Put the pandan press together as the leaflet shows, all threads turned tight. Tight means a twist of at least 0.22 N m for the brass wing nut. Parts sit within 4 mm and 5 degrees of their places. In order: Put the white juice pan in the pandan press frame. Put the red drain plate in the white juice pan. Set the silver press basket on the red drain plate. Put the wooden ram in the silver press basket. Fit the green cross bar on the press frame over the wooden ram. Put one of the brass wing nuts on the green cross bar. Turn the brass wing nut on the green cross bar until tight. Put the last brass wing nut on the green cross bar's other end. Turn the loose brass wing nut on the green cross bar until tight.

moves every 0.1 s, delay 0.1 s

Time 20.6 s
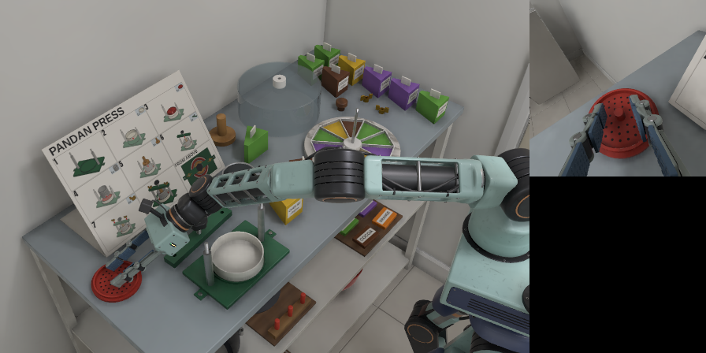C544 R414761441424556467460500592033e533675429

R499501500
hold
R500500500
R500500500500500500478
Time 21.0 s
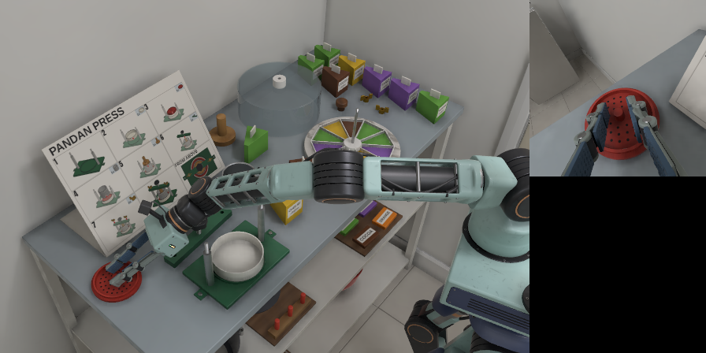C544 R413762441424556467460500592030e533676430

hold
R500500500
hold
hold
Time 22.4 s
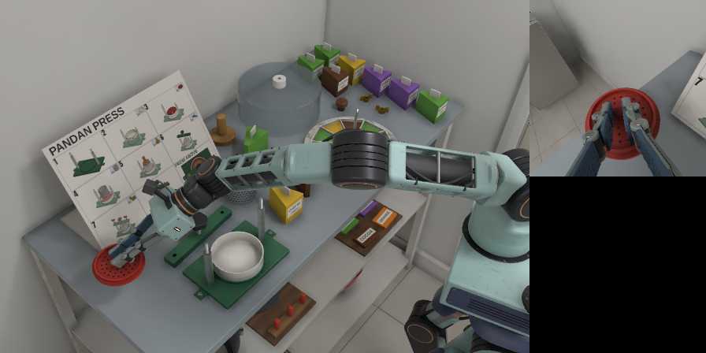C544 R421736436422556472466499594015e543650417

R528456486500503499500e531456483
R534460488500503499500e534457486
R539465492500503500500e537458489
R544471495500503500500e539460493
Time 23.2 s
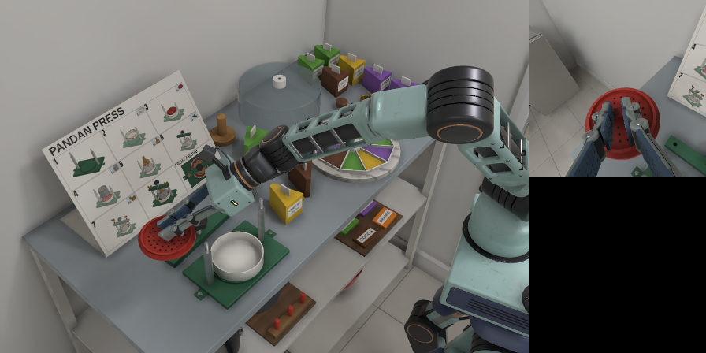C544 R453709430419556480476500597015e571619409

R553501509500503499500
R552506512500503499500e530483508
R550512515500503499500e521489505
R541522519500503499500
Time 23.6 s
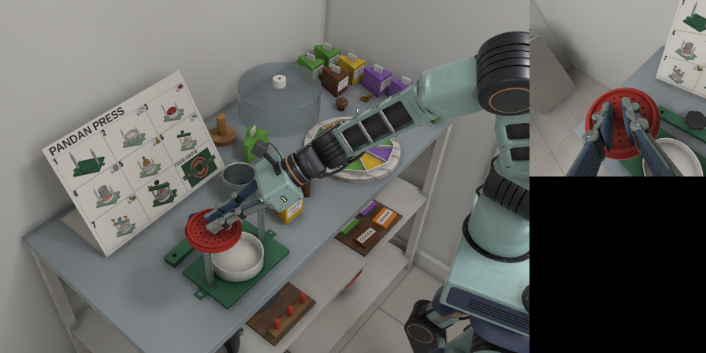C544 R477709435418556485482500598015e587609412

R530532523500504499500
R512540524500504500500
R496545524501504500500
R488547523501504499500
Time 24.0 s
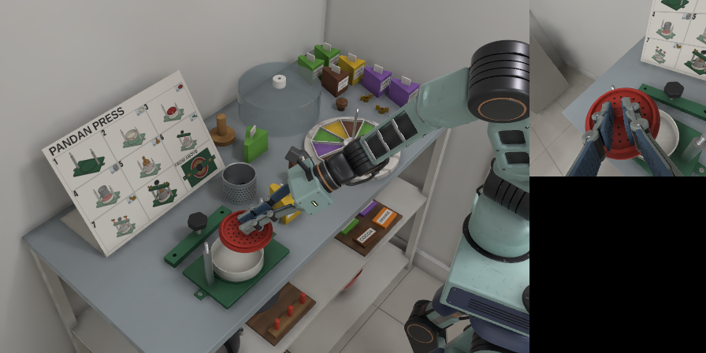C544 R489722444418555489487501599015e579614409

R488544521500504499500e451546493
R492539515500503500500
R495532509500502500500
R498518504
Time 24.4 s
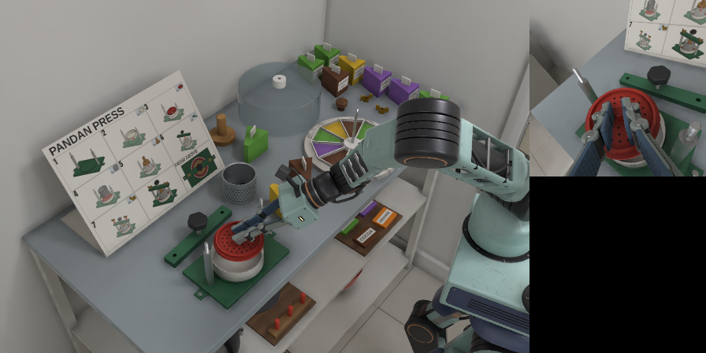C544 R484742452418556493491500600015e557633406

R500505501
hold
hold
hold
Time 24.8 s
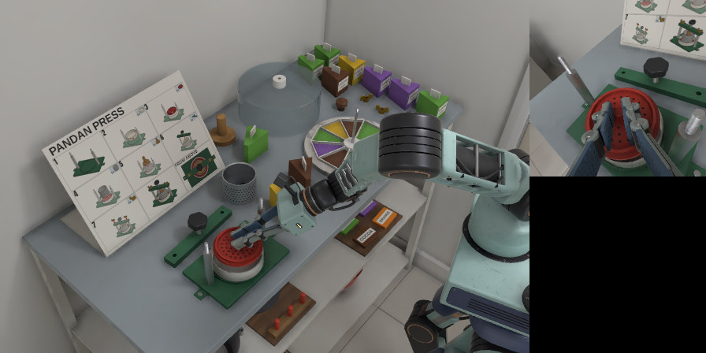C544 R484747454418556494493500600015e554637406

hold
R499505501501501500500
R498511501501501499500
R498511500
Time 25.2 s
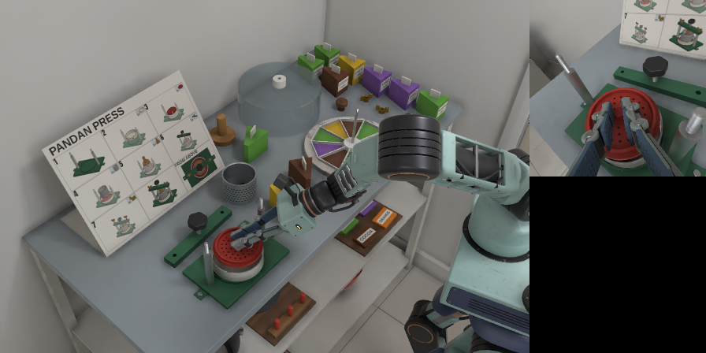C544 R484748454418557495493500600015e553638406

R499508501
R500507500
R501510500
R500513500501500500500e493515495
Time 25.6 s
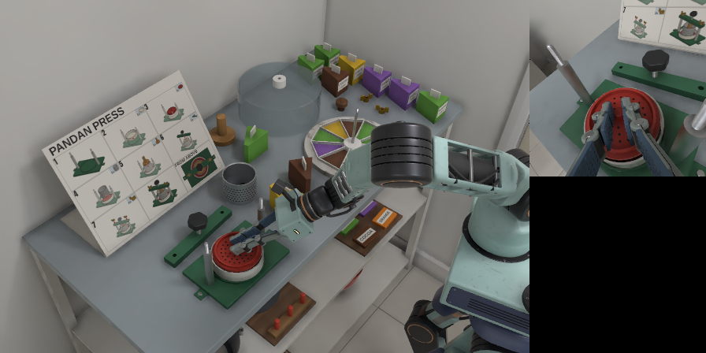C544 R483752454418557495493500600015e551642406

R500515500
R500512500
R500507501
R500503501
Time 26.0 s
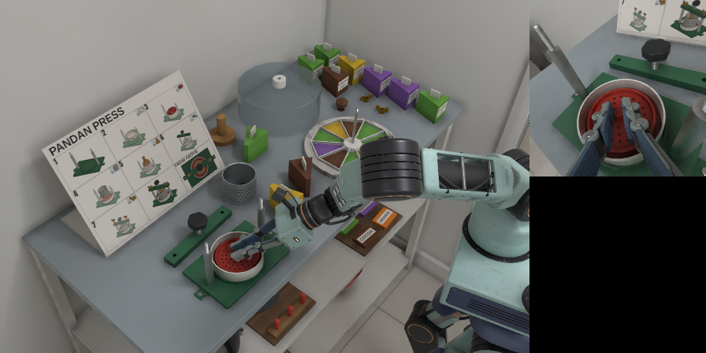C544 R483758454418557495493499600015e548648405

R501501500
hold
hold
hold
hold
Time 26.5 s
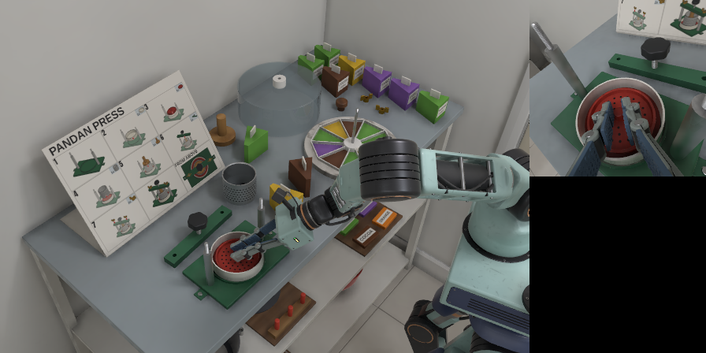C544 R483758454418557495493499600015e547649405

R500500500500500500513
hold
hold
hold
hold
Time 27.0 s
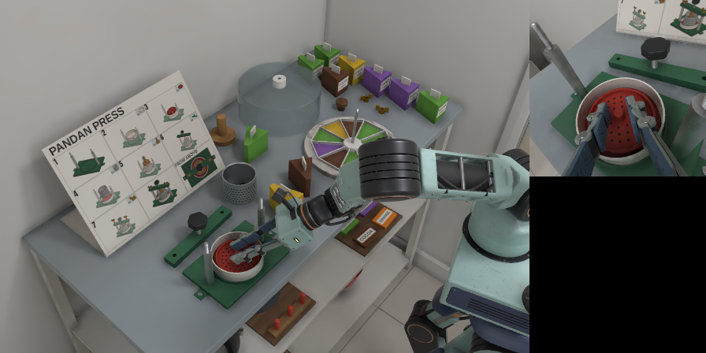C544 R483758454418557495493499600028e547649405

hold
R510487500
R521473501
R527463500500499499500e525462501
R527459499500498498500e533455503
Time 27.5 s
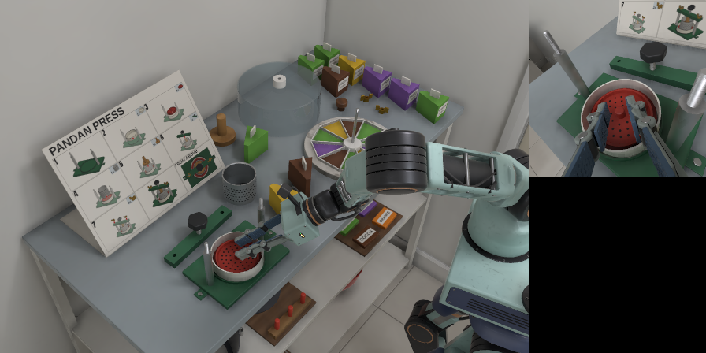C544 R488753454418557495494499600028e551643405

R526455497500498497500e544448507
R525454498500498497500e552445513
R522455504499498497500e556448522
R517458513499498497540
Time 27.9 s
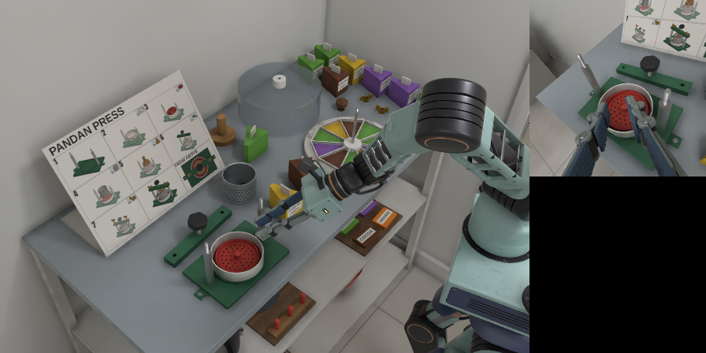C544 R499733454420560493491499600028e569621408

R507467528500498497540
R496477542500498497540
R488487549500498497540e482505522
R485494550500498498540e467515517
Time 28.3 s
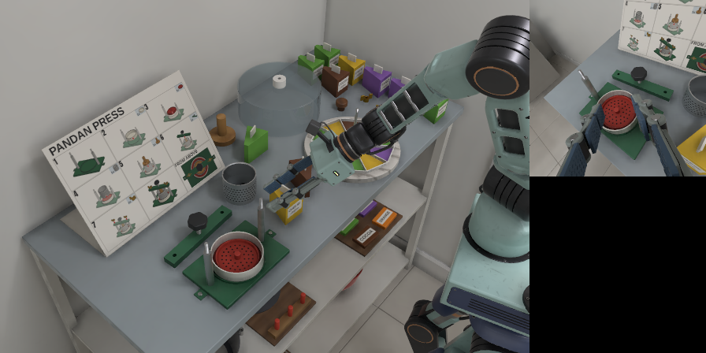C544 R503718465423563491488500599052e584607422

R483499549501498498540e461520519
R483503550501498497540e461523522
R484508549500498497531e462526526
R485513549500499498500e465529530
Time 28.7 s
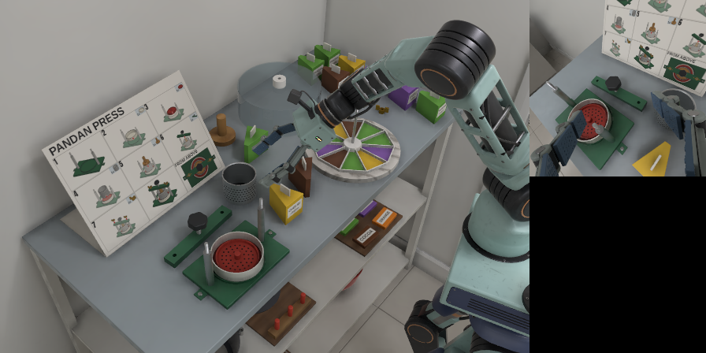C544 R496717487427567488484500599108e568616430

R489521545501499498500e468531532
R492530540501499498500e471533532
R494537532501499498500e474534530
R494540523501499498500e478533525
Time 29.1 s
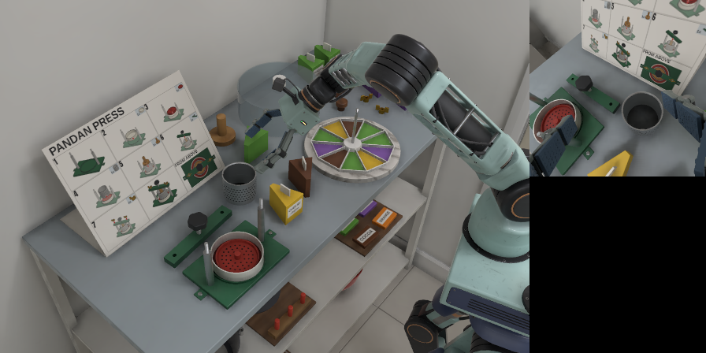C544 R491727507430570486481501598125e553630445

R492538513501499499500e482529516
R490531504
R493517500501500500500
hold
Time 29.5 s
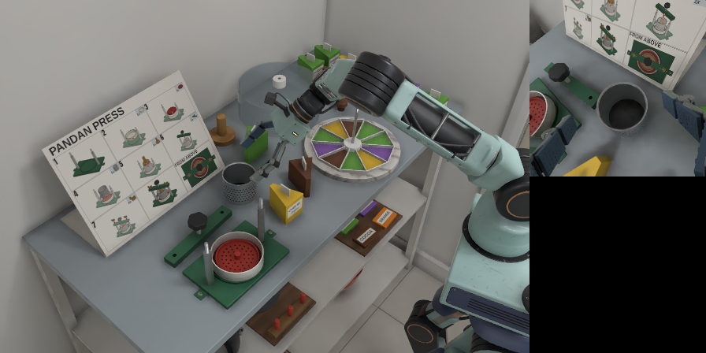C544 R487743514432572485479501598125e545642453

hold
R500500500
R499503500
R494513500501501500500
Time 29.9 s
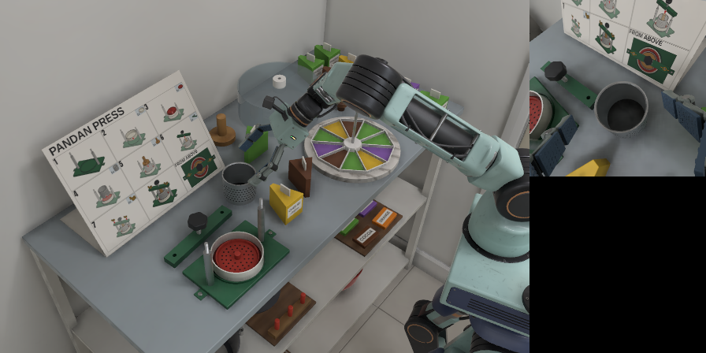C544 R487744514432572485479500598125e545643453

R490524500501501499500
R488526499
R491521499501500500483e492517501
R494514499
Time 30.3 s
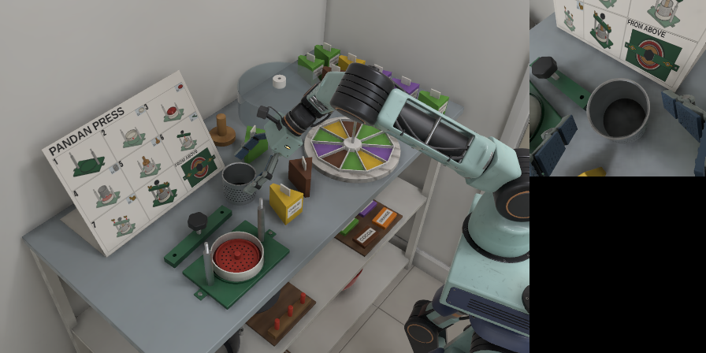C544 R483753514433573486480500598125e542648455

R496509499
R498504500
R499502500
hold
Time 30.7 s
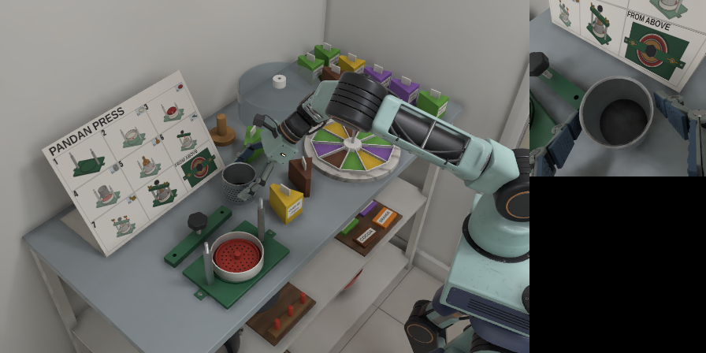C544 R481757513432573487480499598108e541652455

R500500500500500500475
hold
hold
hold
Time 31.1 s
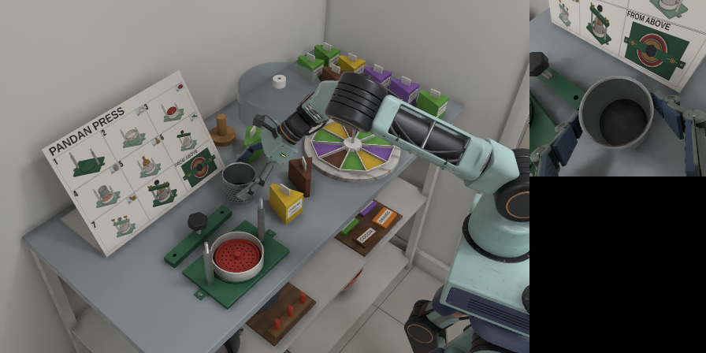C544 R481757513432572487480499598096e541652455

hold
hold
R500500500500500500493
R500500500500500500504
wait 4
R500483500500502500500
R500466499500505500500e509476486
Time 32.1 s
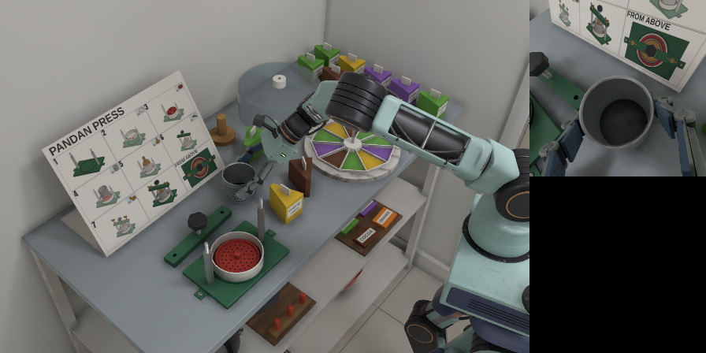C544 R481757513432573487480499598089e541652455

R500454497500508500500e513468477
R499451495500510500500e517464473
R499447495500512500500e522462471
R500448493500512500500e525465470
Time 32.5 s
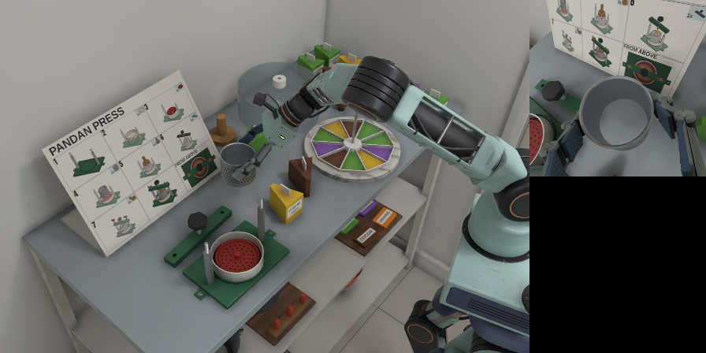C544 R481736512431572496494499600089e546639446

R500450486499512500500e529465466
R500456477499512500500e532468463
R499466466500512500500e534471459
R499475457501512500500e537476457
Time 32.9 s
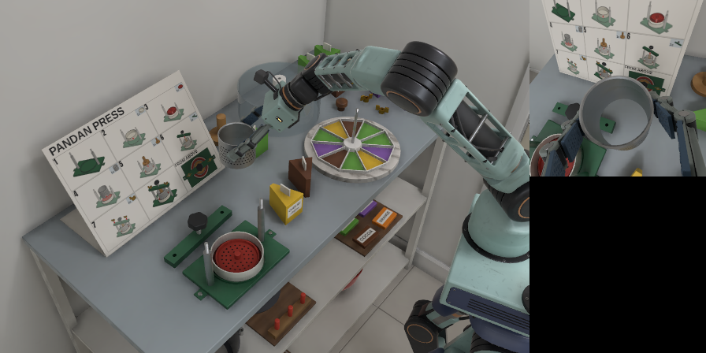C544 R481715504431572509513500599089e559624431

R499484451500512500500e537481458
R500492449500512500500e534488461
R500499448500512499500e530494462
R500504448500511499500e525500463
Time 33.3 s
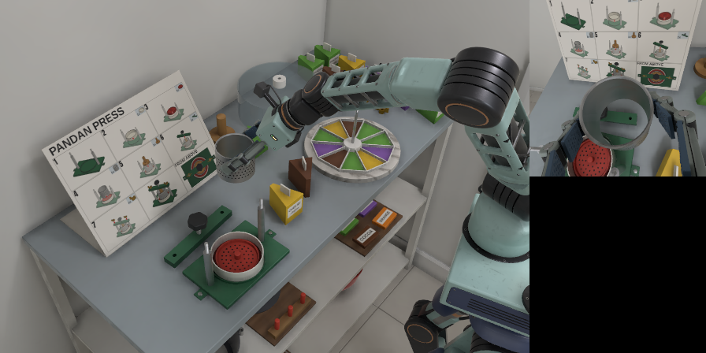C544 R481710483434572522531499595089e575615412

R500511450500512500500e517509460
R499519453500512500500e509520454
R499530462500512500500e498530455
R500540473500512500500e490537458
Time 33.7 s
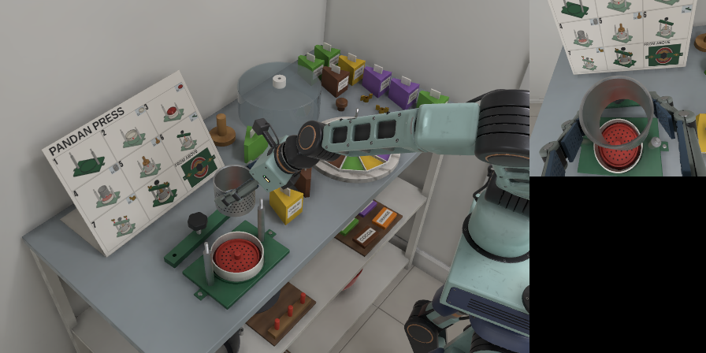C544 R481716461440572534548499588089e583619394

R501546484500512500500e485540466
R501547491499511500500e483542472
R500541495499509501500e484536480
R501533498500507500500e487528487
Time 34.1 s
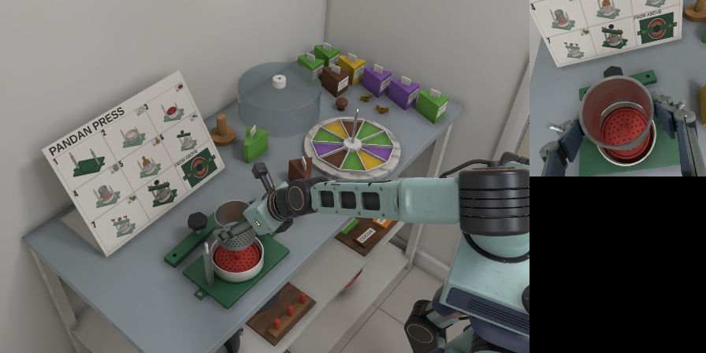C544 R481736455446572543562500578089e577637378

R501518499e493515494
hold
R501500500499500500500
hold
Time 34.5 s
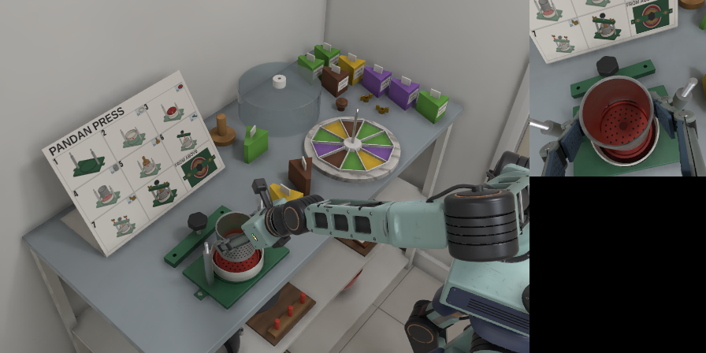C544 R481743454448572546566500575089e573645374

hold
R500509498
R500517496
R499515498
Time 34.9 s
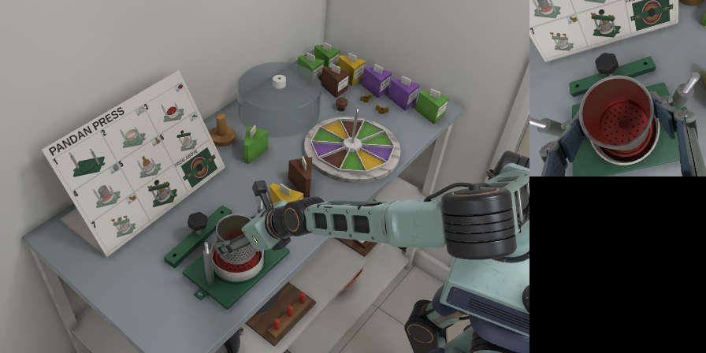C544 R481746453448572546566500575089e573645375

R500510499
R500508500
R500507499
R500504499
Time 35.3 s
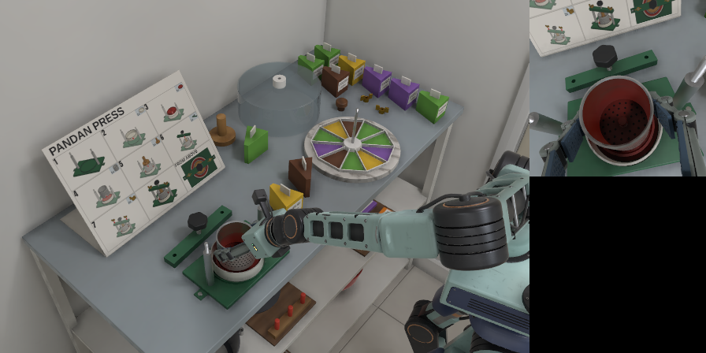C544 R481751453448572546566500575089e571649374

hold
hold
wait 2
R501500500
hold
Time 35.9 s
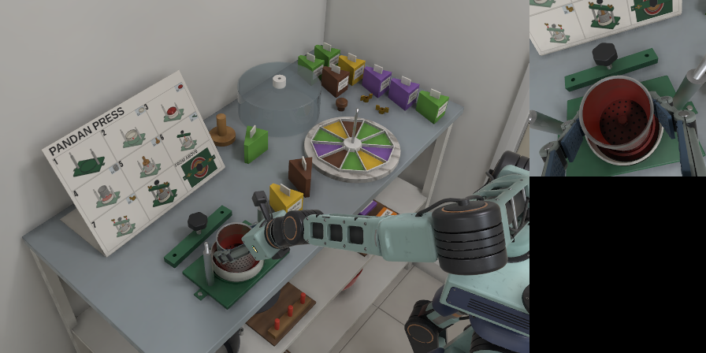C544 R481751453448572545566500575089e570650373

hold
hold
R500500501500500500511
hold
hold
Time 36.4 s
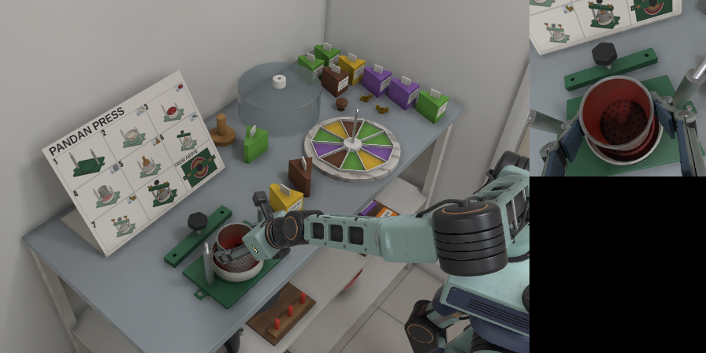C544 R481752453448572545566500575089e571651373

hold
hold
hold
R511492490
R520484481
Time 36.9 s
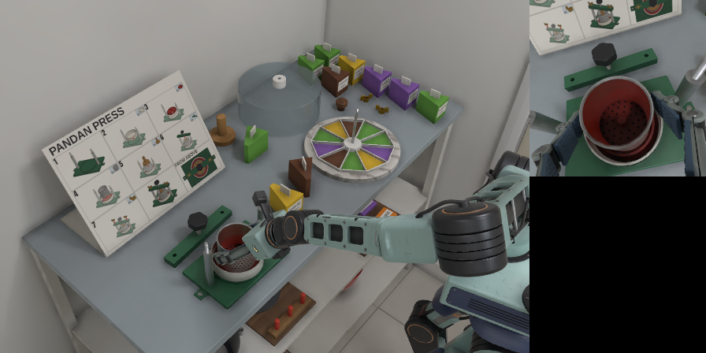C544 R482751453448572546566500575100e573648373

R521483482
R517487488500499500500e518473509
R515492490500499500500e509460530
R515490489e506453544
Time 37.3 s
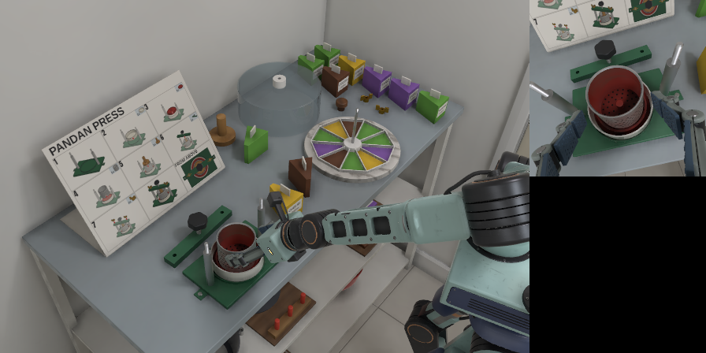C544 R490744445447572545565500576100e580632380

R517481496500499501500e515462533
R525473506501498501500e526465527
R526469518501497501500
R519473534501497501500
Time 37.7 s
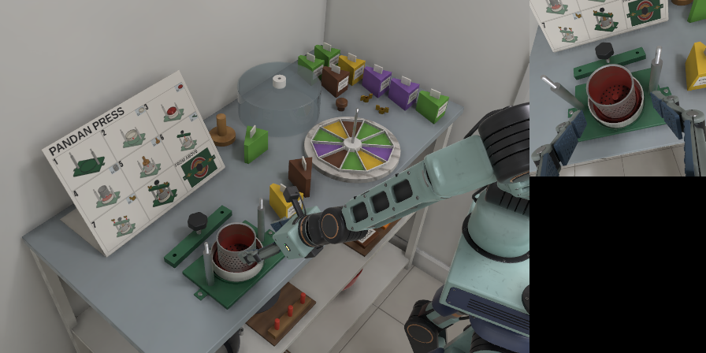C544 R498736444445571545564501577100e587619391

R508480543501498501500
R499487548501498501500
R494492547502497501500
R491495543501497502500
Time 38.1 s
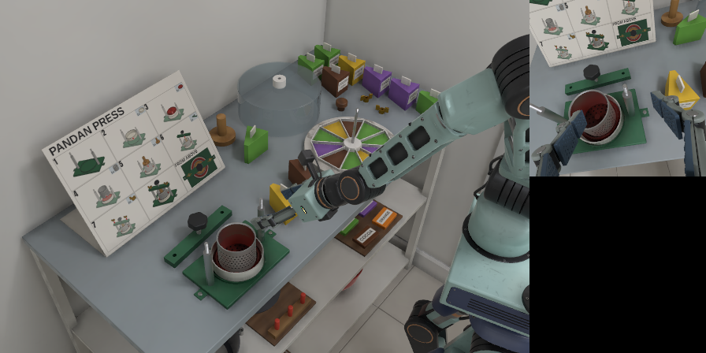C544 R502727462442569543561501580100e590607412

R490497539501498502500
R490498537501498501500
R490498536501498501500
R489498537501498502460
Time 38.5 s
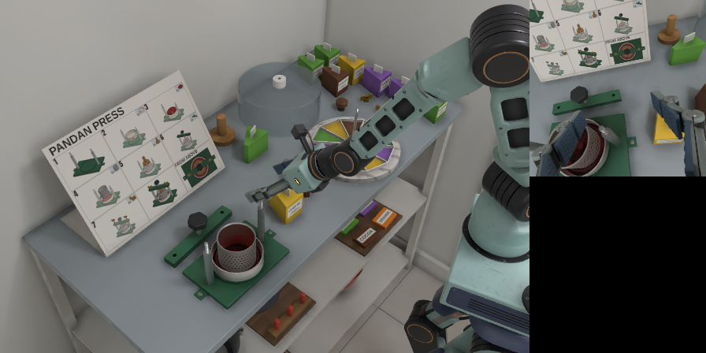C544 R498725480439567542558500582100e585606428

R488499538501498502500
R488499540500497502500
R487500543500497502500
R486500547501497502500
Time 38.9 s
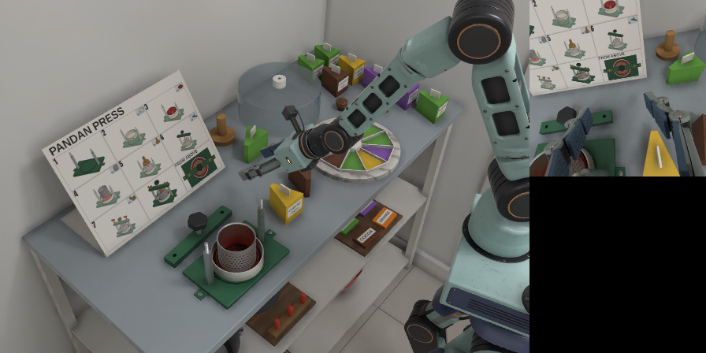C544 R492724497436565541555501584075e583607446

R484501548501497502500
R485502550501497502500e504515553
R486503550501497502500e508518556
R486503551501497503500e511522556
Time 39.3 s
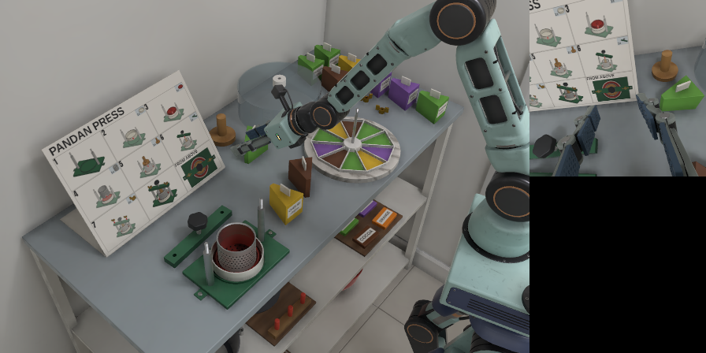C544 R486725518433563539551500586060e582612466

R486504550501497503500e513526555
R487506550501497502500e515529553
R488508550501497502500e515534551
R489511549500497503500e515538548
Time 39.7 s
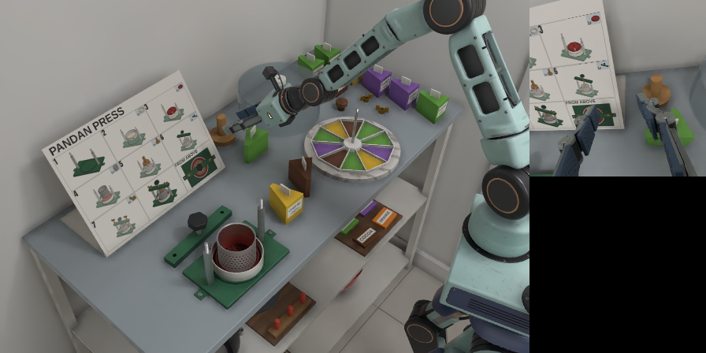C544 R479726540429560537547500588060e587623489

R490515547500497503500e512541543
R491519544501497503500e509543537
R490523535501498502500e504543530
R490526522501498501500e498537521
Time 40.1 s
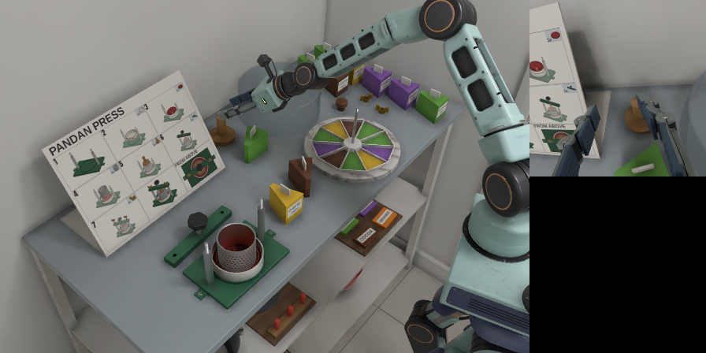C544 R475732561426557535543501590060e592640508

R492521510
R496511502
hold
hold
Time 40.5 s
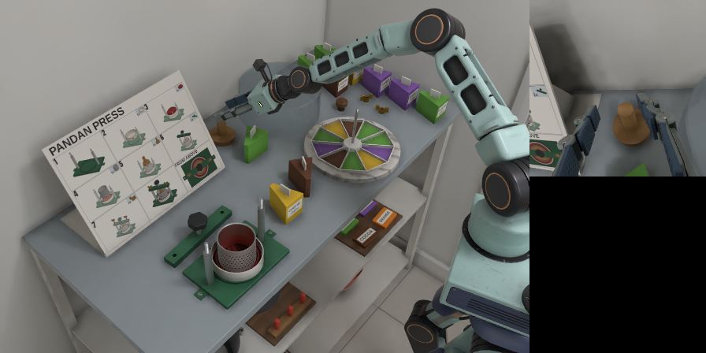C544 R472740568425556534541501591060e591651514

hold
hold
hold
R499501499
hold
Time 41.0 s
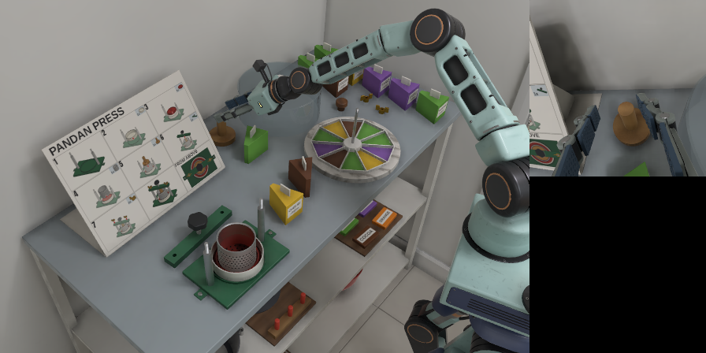C544 R472740568425556534541501591060e591651514

hold
hold
R501504505500501500500
R501508510501502500500
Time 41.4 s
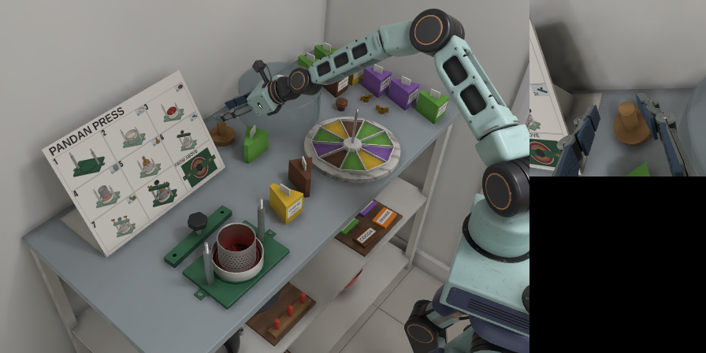C544 R471740568425556534542501591060e590651514

R498512509
R496514505
R494515503
R493515503500500500484
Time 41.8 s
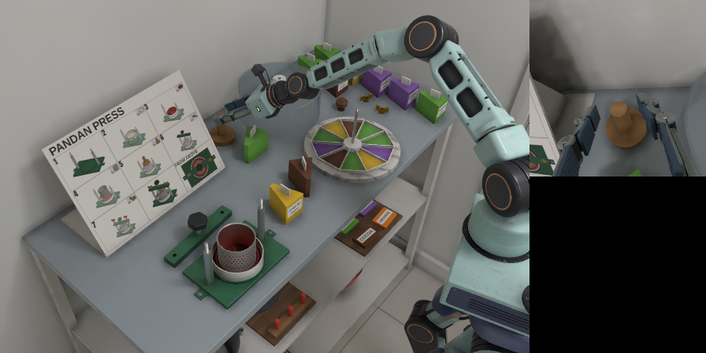C544 R470746571425556535543500590060e589656515

R495511502
R497507501
R499503501
hold
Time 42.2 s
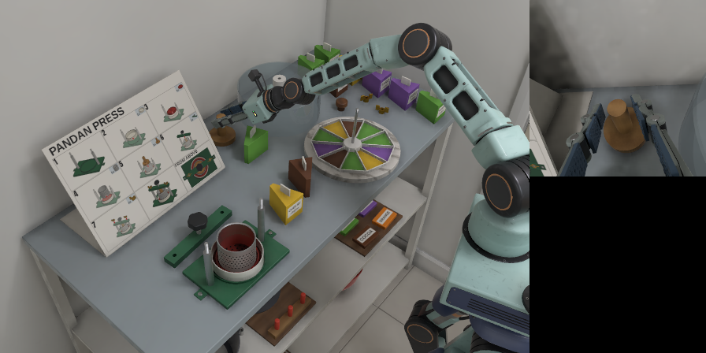C544 R468750572425556535543500590044e586661516

hold
R500500500500500500474
hold
hold
hold
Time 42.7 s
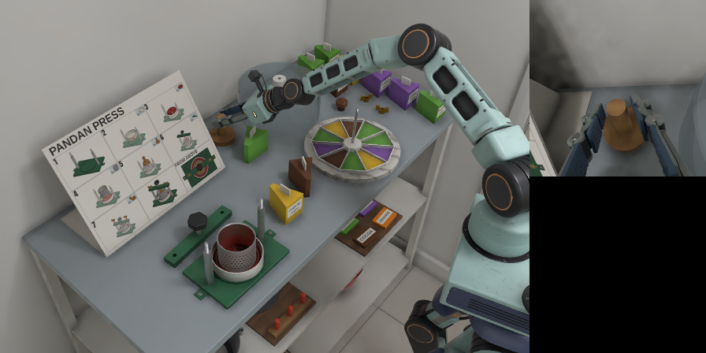C544 R468750572425556535543500590038e586661516

hold
hold
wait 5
R501500501
hold
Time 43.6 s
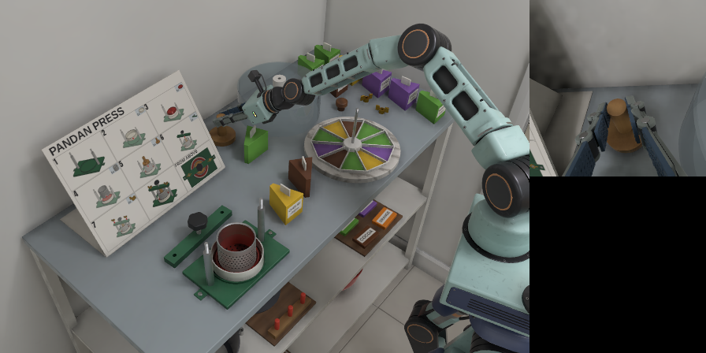C544 R469750572425556535543500590027e586661516

hold
hold
R501484498
R503467496500499500500
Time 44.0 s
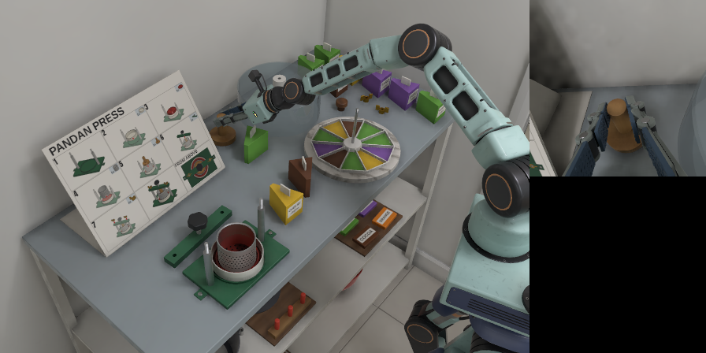C544 R469750572425556535543500590027e587661516

R507456490500498500500
R511454484500498500500
R514455480500498500500
R516454478500497500500
